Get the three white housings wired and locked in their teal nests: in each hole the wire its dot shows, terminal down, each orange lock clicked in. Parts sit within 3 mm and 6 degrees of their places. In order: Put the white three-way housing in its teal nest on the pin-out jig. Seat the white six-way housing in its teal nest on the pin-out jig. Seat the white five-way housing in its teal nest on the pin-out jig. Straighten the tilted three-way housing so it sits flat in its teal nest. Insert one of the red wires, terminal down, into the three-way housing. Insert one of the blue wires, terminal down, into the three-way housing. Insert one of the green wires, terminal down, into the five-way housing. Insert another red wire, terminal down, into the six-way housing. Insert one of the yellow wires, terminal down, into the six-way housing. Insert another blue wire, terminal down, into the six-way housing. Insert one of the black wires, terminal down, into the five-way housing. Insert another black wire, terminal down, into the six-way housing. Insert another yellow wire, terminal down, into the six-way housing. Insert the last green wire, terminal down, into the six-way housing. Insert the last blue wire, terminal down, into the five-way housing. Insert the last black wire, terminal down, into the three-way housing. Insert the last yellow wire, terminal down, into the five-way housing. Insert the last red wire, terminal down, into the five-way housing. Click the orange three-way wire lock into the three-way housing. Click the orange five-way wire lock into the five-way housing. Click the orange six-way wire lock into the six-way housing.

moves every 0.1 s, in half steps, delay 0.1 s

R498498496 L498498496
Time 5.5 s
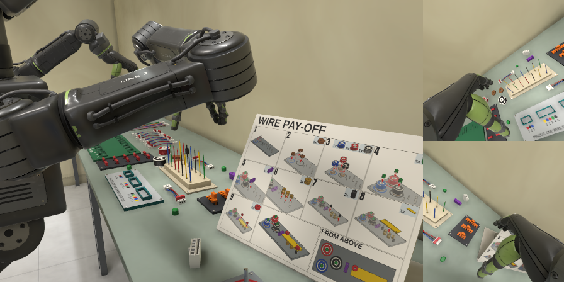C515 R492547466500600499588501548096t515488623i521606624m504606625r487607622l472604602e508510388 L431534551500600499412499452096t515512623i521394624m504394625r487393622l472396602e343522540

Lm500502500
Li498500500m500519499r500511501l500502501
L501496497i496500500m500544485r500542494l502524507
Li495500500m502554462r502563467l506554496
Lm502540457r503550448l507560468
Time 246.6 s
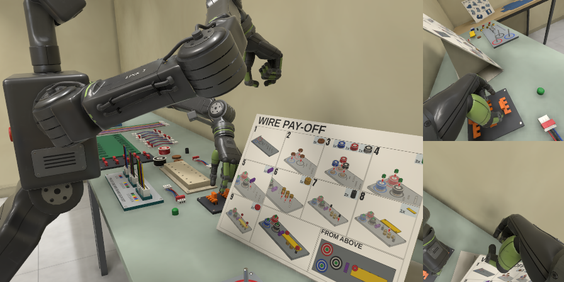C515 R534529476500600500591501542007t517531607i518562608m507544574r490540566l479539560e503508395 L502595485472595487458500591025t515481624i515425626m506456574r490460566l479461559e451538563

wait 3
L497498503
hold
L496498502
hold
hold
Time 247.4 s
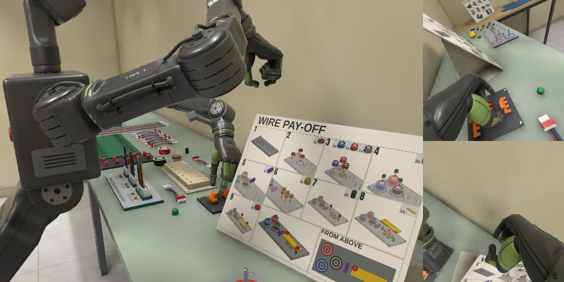C515 R534529476500600500591501542007t517531607i518562608m507544574r490540566l479539560e503508395 L502595485472595487458500591025t515481624i515425626m506456574r490460566l479461559e451538563

L489506500t500495500i500507500
L483514500
L485518500i500507500
L489518500t500496500i501507500
L494512500t500496500i501507500
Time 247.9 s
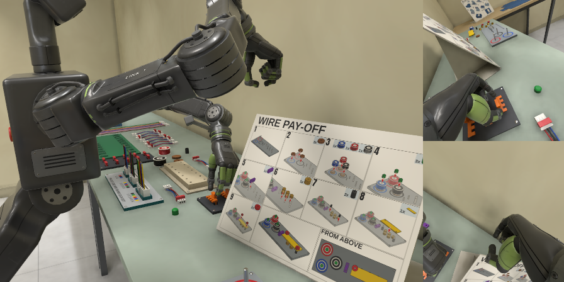C515 R534529476500600500591501542007t517531607i518562608m507544574r490540566l479539560e503508395 L499599485472595487458500591017t515476624i515432626m506456574r490460566l479461559e450540565

L498504501t500496500i501507500
L498500501t500496500i500507500
Lt499496500i500507500
Lt500499500i500503499
Lt500492498i501509497m500500499r500500499l500500499
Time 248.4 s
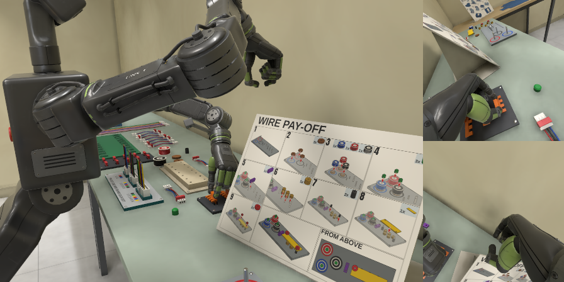C515 R534529476500600500591501542007t517531607i518562608m507544574r490540566l479539560e503508395 L499600485472595487458500591009t515473625i516441627m506456574r490460566l479461559e450541565

Lt502485496i503514494m500500497r500500497l501500497
Lt502481494i503517493
Lm500500497r500500497l501499497
Lt502481494i503518493m500500497r500500497
L498494501m500500497r500500497l500500498
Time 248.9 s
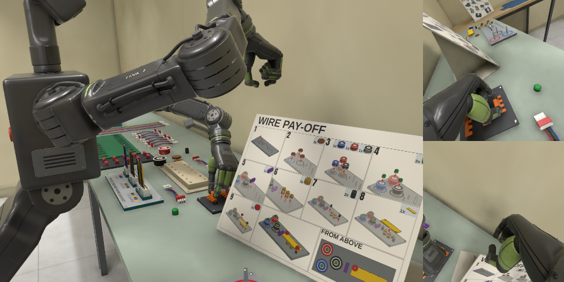C515 R534529476500600500591501542007t517531607i518562608m507544574r490540566l479539560e503508395 L499600485472595487458500591007t515471624i516442626m506456570r490460562l479460556e450541565

L496472502t502482495m500500497r500500497l500500498
L496450502
L491442506m500500497r500499497l500499498e496468510
L487446512e493468514
L485452517m500500497l500499498e488472518
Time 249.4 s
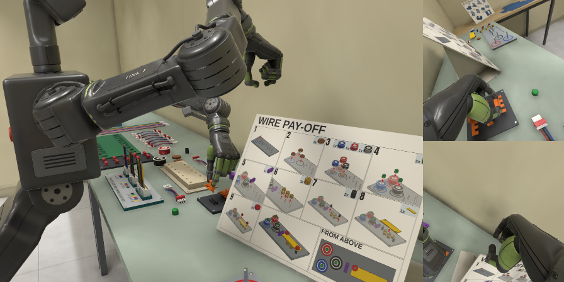C515 R534529476500600500591501542007t517531607i518562608m507544574r490540566l479539560e503508395 L498589486472595487458500591007t515471624i517442626m507456566r490459558l479459553e448534567

L481460523m500500497r499499499e482478525
L473470530e477486529
L469476536e470488534
L463484543m500499500r500499499e464490538
L455492553e452500547
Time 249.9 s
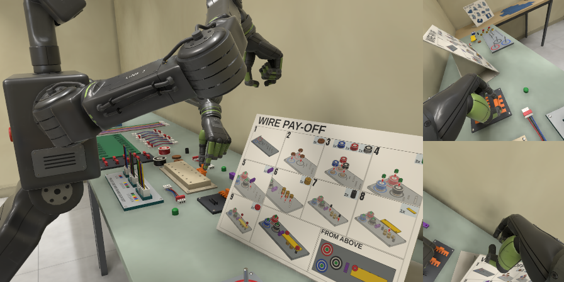C515 R534529476500600500591501542007t517531607i518562608m507544574r490540566l479539560e503508395 L491581495472595487457500590007t515471624i517442626m507456563r490458557l478459551e441530576

L441496572e432504560
L430498587500500500500e416498564
L422502594e405500563
L421500597
L421500597t503482494r500499499
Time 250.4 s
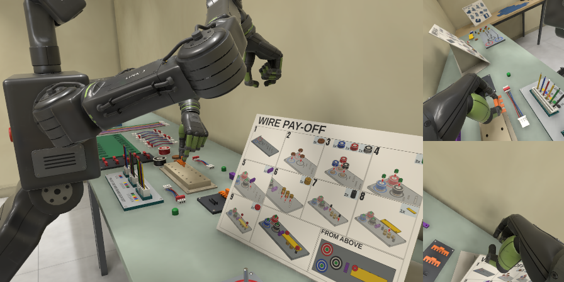C515 R533529476500600500591500542007t517531607i518562608m507544574r490540566l479539560e503508395 L472581519473595487457500590008t515471624i517442626m507455563r490458556l478459551e417530593

L421500597
Re501502502 L422498599e388502528
L423500596e393498518
L428500588e402500510
L434502577
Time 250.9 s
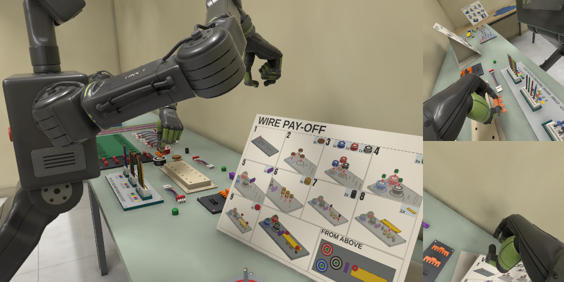C515 R533529476500600500591501542007t517531607i518562608m507544574r490540566l479539560e503508395 L452582545473595486457501590008t516471624i517442626m507455563r490457556l478459551e387531600

L442504560
L451508544
L457514526
L459518510
L459528495
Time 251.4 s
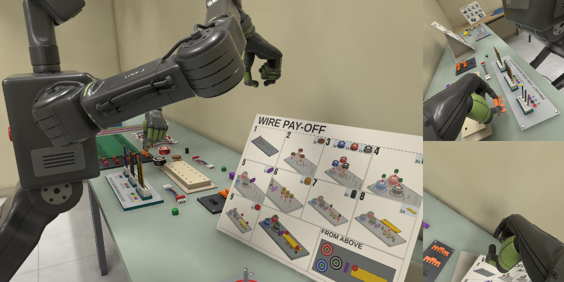C515 R533529476500600499591501542007t517531607i518562608m507544574r490540566l479539560e503508395 L438585556472595486457501590008t516471624i517442626m507455563r490457556l478459551e371532599

L456534483t504482495
L459528480
L467516483
L480506489
hold
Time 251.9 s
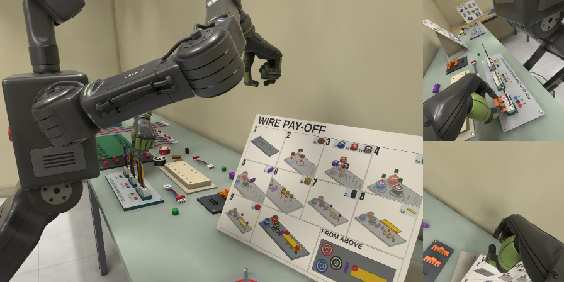C515 R533529476500600499591501542007t517531607i518562608m507544574r490540566l479539560e503508395 L429591552472595487457500590008t518471624i517442626m507455563r490457556l478459551e363533597

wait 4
L498498496
hold
hold
L499498498t501482494
hold
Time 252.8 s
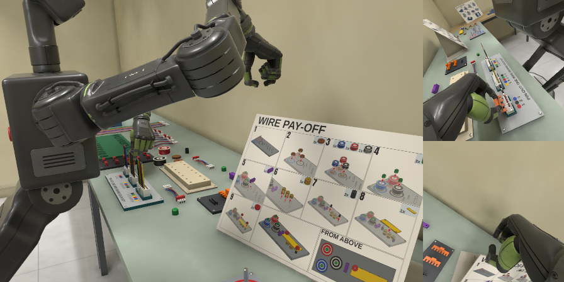C515 R533529476500600499591501542007t517531607i518562608m507544574r490540566l479539560e503508395 L429592552472595487457500590008t518471624i517442626m507455563r490457556l478459551e363533597

hold
L494498496498502496500
L489498494495504493500
L489498494496504495500
L489498494
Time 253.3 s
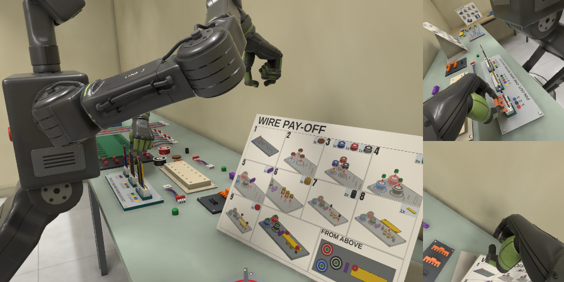C515 R533529476500600499591501542007t517531607i518562608m507544574r490540566l479539560e503508395 L428592552475596485459504591008t517471624i517442626m507455563r490457556l478459551e361533596

L491500493
L493500494
L495500498
L497502499
L499506498
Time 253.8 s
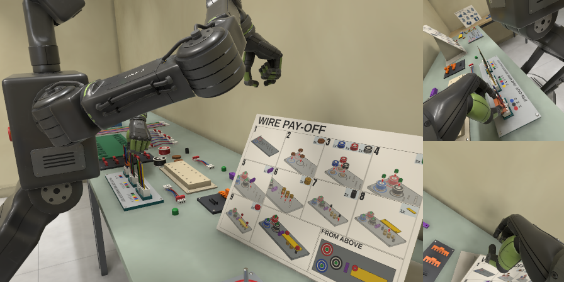C515 R533529476500600499591501542007t517531607i518562608m507544574r490540566l479539560e503508395 L426592551475596485460504591008t517471624i517442626m507455563r490457556l478459551e360533596

L499510498
hold
hold
hold
hold
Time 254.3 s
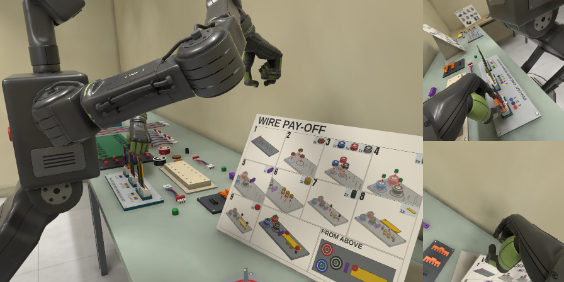C515 R533529476500600499591501542007t517531607i518562608m507544574r490540566l479539560e503508395 L426594551475596485460504591008t517471624i517442626m507455563r490457556l478459551e360533596

hold
hold
L499508498
L497520499
L497524499
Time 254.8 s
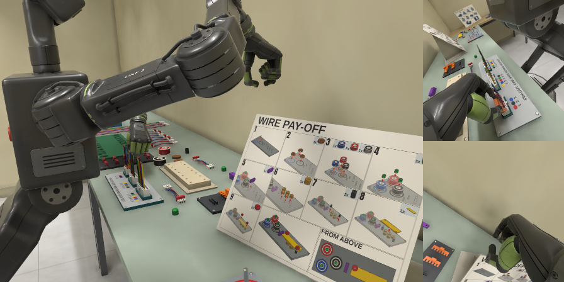C515 R533529476500600499591501542007t517531607i518562608m507544574r490540566l479539560e503508395 L426595551475596485460504591008t517471624i517442626m507455563r490457556l478459551e360533596

L497530499t499483495i502519493
L496532500
L496528500
L496522500
L496512500
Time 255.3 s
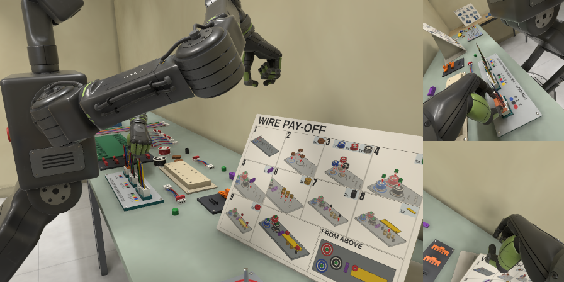C515 R533529476500600500591500542007t517531607i518562608m507544574r490540566l479539560e503508395 L427595551475596485460503591008t518472624i518443626m507455563r490457556l478459551e361534596

L496506500
L497502499
L497502499500500500500
L497502499
hold
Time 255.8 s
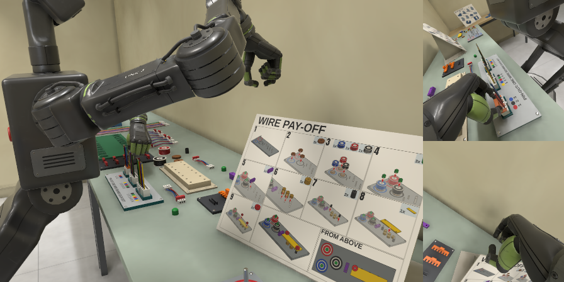C515 R533529476500600499591501542007t517531607i518562608m507544574r490540566l479539560e503508395 L426595551475596485460503591008t517471624i518442626m507455563r490457556l478459551e360534596

hold
L498502501t500491498i500510497
L498500501t500499500i500500501
Lt500502500i500498500
Lt500504500i501497499
Lt499511500i500486499m500500502r500501502l500501502
L499498498t499514500i499482498m500501507r500502506l501503503
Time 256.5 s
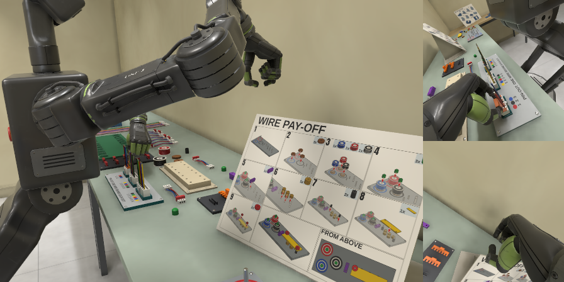C515 R533529476500600499591501542007t517531607i518562608m507544574r490540566l479539560e503508395 L426595551475596485460504591015t517476624i517436626m507455563r490458556l478459551e360534596

L502490499t498513500i498488499m500502508r500502506l500502505
L506480498t499501500i498497500m500501507r500502504
L515476490t499495500m500500504r500501503l500500502
L530478477m500500503r500500502l501500502
L555484460r500500502e565500517
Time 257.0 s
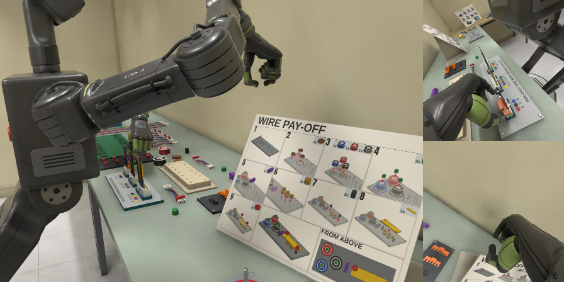C515 R533529476500600499591501542007t517531607i518562608m507544574r490540566l479539560e503508395 L430591549475596485460503591026t515482624i515425626m507457573r490460563l478461557e364534597

L579490444r500500502l501500502e596500519
L593494432r500500502e622500513
L600496427l500500502
L603496424500498500500
L603498424
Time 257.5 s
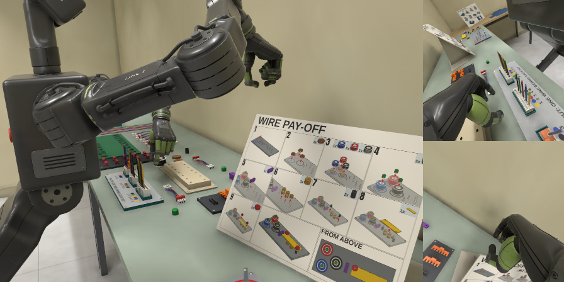C515 R534529476500600499591501542007t517531607i518562608m507544574r490540566l479539560e503509395 L452590533474595486460503592025t515481624i515425626m507457574r490460566l479461559e389534600

L603498424502498499500
L603498424503498501500e626502453
L601498424e619498443
L602500426500498500500e608498437
L600502427
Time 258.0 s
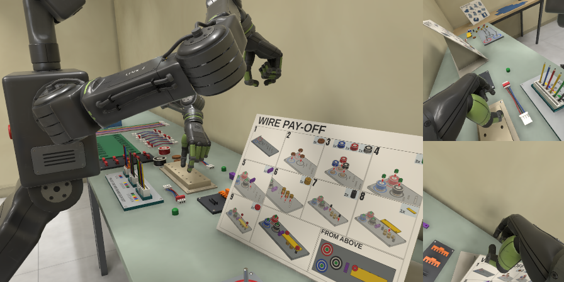C515 R534529476500600499591501542007t517531607i518562608m507544574r490540566l479539560e503508395 L484590510472595486459501591025t515481624i515425626m507457574r490460566l479461560e430534585

L602498426
L597498430501498497500
L585504439502498499500e572504412
L562506455
L539510473
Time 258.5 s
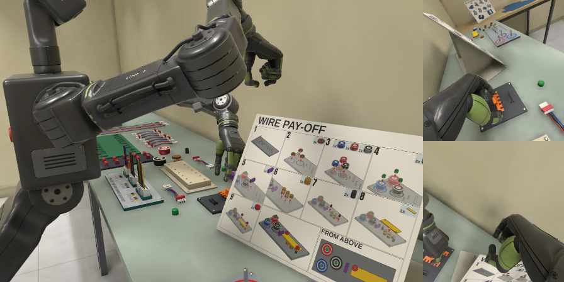C515 R534529476500600500591501542007t517531607i518562608m507544574r490540566l479539560e503508395 L508591491471595487458499591025t515481624i515425626m507457574r490460566l479461560e452536562

L518520491
L504524500
L497516503
hold
hold
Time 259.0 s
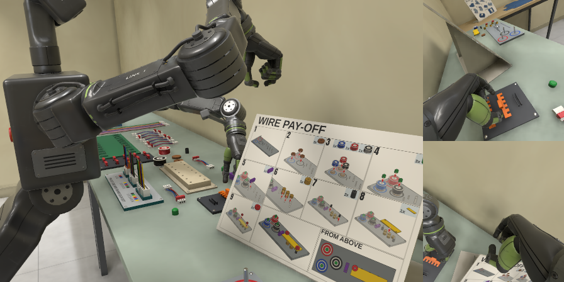C515 R534529476500600499591501542007t517531607i518562608m507544574r490540566l479539560e503508395 L511595490472595487458500591025t515481624i515425626m507457574r490460566l479461560e453540559

hold
hold
hold
L497498503
hold
L496496502
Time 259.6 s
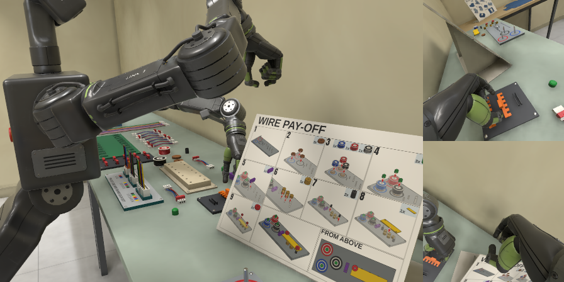C515 R534529476500600500591501542007t517531607i518562608m507544574r490540566l479539560e503508395 L511595490472595487458500591025t515481624i515425626m507457574r490460566l479461560e453540560

L496496502
hold
hold
L493506499t500496500i500506500
L490514497498500501500
L492518497t500496500i500506500
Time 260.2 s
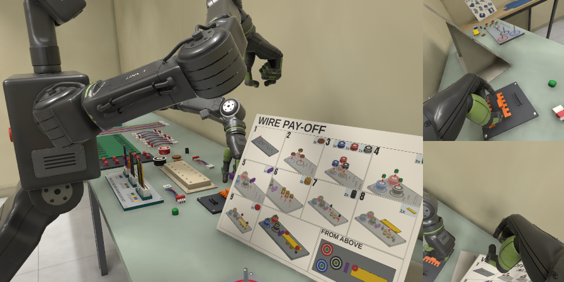C515 R534529476500600500591501542007t517531607i518562608m507544574r490540566l479539560e503508395 L510596490472595487458500591022t515479624i515428626m507457574r490460566l479461560e453541560

L495516498t500496500i500506500
L495512498i500506500
L496506500t500496500i500506500
Lt500496500i500506500
Lt500496500i501506500
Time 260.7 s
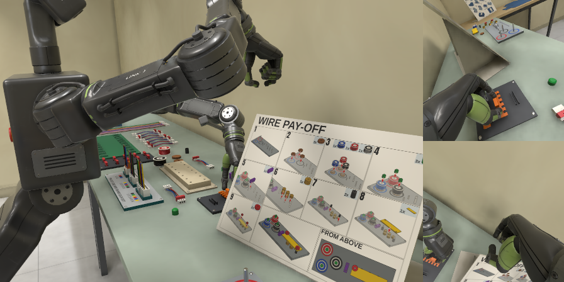C515 R534529476500600500591501542007t517531607i518562608m507544574r490540566l479539560e503508395 L509600489472595486458500591012t515474624i515437626m507457574r490460566l479461560e452543560

Lt500496500i501507500
Lt500498500i501505499
Lt501491497i502510496m500500498r500499498l500499498
Lt501484495i502515493m500500497r500500497l501500497
Lt502482494i503516493m500500497r500500497l501500497
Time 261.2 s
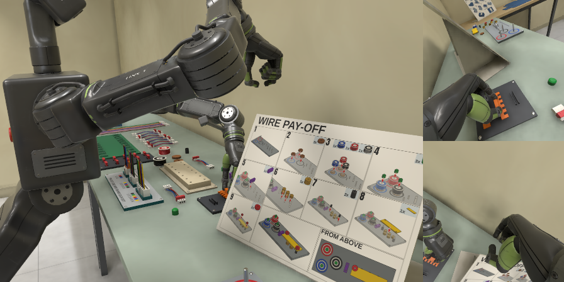C515 R534529476500600500591501542007t517531607i518562608m507544574r490540566l479539560e503508395 L509600489472595486458500591008t515472624i516442626m507457573r490460565l479461559e452543560

Lt502482495i503516494m500500497r500500497l501499497
L498494501m500500497r500500497l501500497
L496472502m500500497r500500497l500500498
L496450502i502517494m500500497r500500497l500500498e499470507
L493442505e497466510
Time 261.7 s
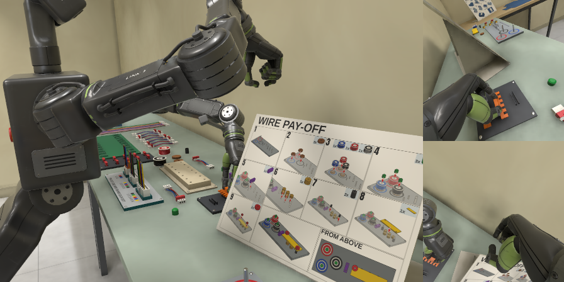C515 R534529476500600500591501542007t517531607i518562608m507544574r490540566l479539560e503508395 L509596490472595486458500591007t515471624i517441626m507456568r490460560l479461554e452539561

L486446508m500500497r500499498l500499498e495470513
L479454513e486472523
L475462519m500500497r499499498l500499498
L470470523
L466472527
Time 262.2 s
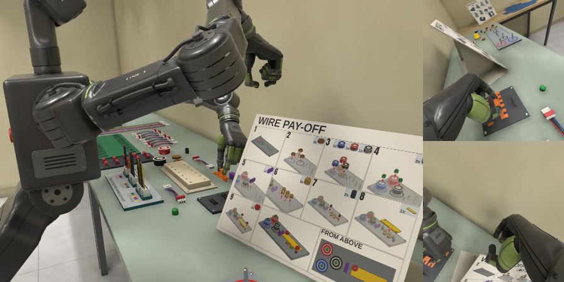C515 R534529476500600500591501542007t517531607i518562608m507544574r490540566l479539560e503508395 L505584493472595486458500591007t515471624i516441626m507456564r490459557l479459552e448532567

L459484532m500499499r500498499l500499499
L450492537
L432496551e444496558
L417498566e421496571
L407498574e411498569
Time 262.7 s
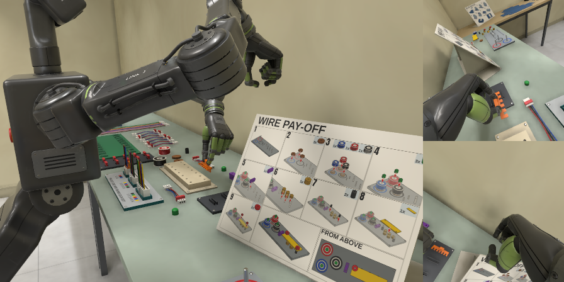C515 R534529476500600500591501542007t517531607i518562608m507544574r490540566l479539560e503508395 L491581505472595486457501590007t515471624i516441626m507455563r490457556l478458550e434531582

L404500576500500500500e403502563
L402500577e395498556
L405498575
L415498567
L425500554
